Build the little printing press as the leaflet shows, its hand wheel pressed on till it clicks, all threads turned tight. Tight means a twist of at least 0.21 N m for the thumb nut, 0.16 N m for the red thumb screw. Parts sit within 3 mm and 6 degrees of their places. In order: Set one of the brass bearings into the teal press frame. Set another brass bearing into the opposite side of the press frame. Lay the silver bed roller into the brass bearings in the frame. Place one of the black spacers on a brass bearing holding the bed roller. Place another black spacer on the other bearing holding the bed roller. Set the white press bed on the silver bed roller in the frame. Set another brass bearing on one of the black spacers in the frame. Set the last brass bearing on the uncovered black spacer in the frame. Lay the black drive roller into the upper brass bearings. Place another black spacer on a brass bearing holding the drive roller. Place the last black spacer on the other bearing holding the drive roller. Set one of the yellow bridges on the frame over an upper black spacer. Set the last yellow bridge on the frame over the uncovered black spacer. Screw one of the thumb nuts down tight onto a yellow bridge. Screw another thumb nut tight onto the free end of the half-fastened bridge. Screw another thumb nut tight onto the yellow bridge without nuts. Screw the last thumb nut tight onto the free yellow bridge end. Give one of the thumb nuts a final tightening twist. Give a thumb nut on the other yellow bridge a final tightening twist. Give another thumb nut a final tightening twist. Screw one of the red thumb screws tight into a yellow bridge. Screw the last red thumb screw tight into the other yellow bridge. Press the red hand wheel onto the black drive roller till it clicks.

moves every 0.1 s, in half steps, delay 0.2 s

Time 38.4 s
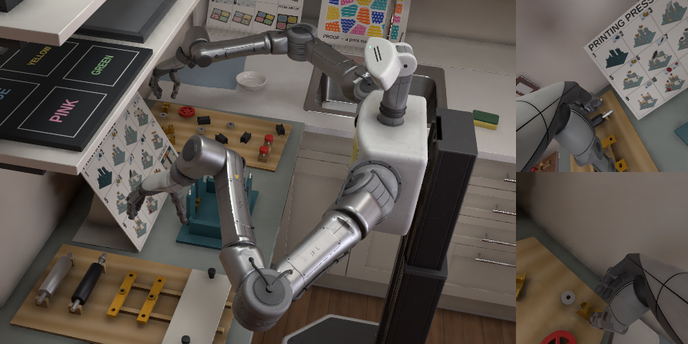C537 R445792738500600500400500507032t515527635i525574636m507575635r489575632e560737739 L464761545500600500598500480104t509510633i525388635m506387635r489387631e524747466

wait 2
R502498497
hold
R502498497
hold
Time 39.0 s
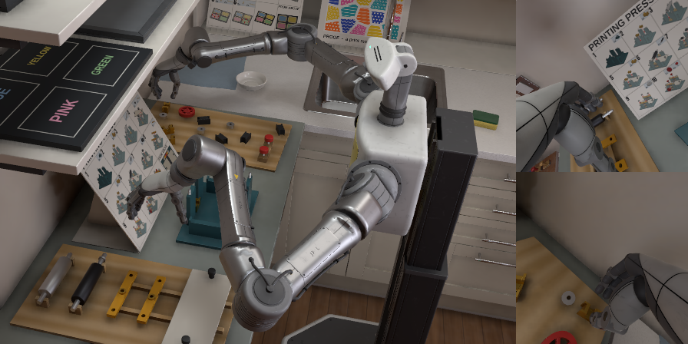C537 R445793738500600500400500507032t515527635i525574636m507575635r489575632e560737739 L463762545500600500598500480104t509510633i525388635m506387635r489387631e524747466

hold
R503508499
R503520499
R501534498501500498500
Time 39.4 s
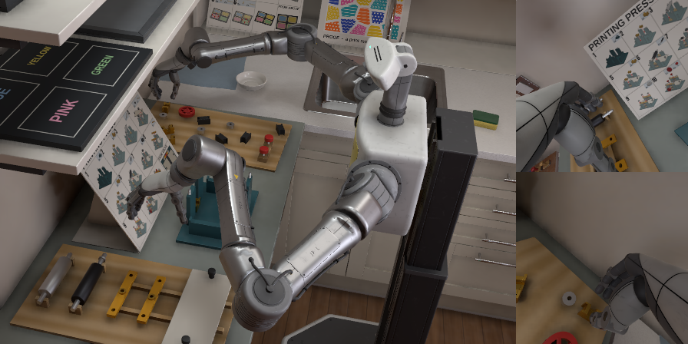C537 R445793738500600500400500507032t515527635i525574636m507575635r489575632e560737739 L463762545500600500598500480104t509510633i525388635m506387635r489387631e524747466

R500544500
R501544498
R504536498
R503522499
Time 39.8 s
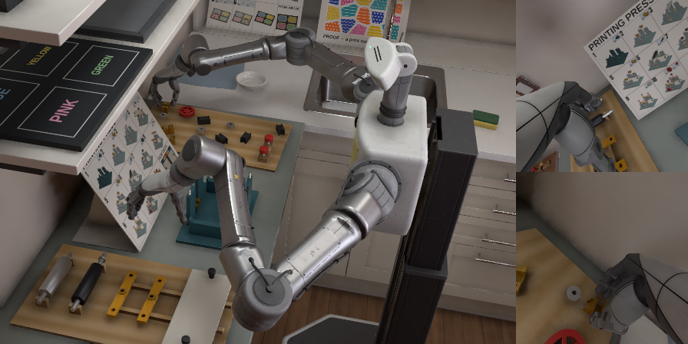C537 R445801738501600500400501507032t515527635i525574636m507575635r489575632e559740738 L463762545500600500598500480104t509510633i525388635m506387635r489387631e524747466

R504514500
hold
hold
Rt501504500i500497500m500498500r500498500
